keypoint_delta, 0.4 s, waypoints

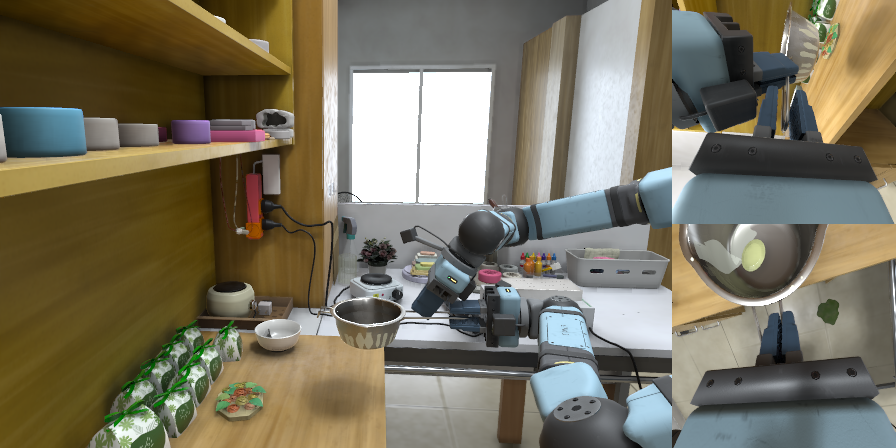R 161 324 823, -53 84 11, 20 0 98, 2. L 216 328 799, -98 3 18, 3 100 -1, 18. Camera 535, 0 20 98, 100 0 0

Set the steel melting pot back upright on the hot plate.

R501499504500500504499500496 L542499489
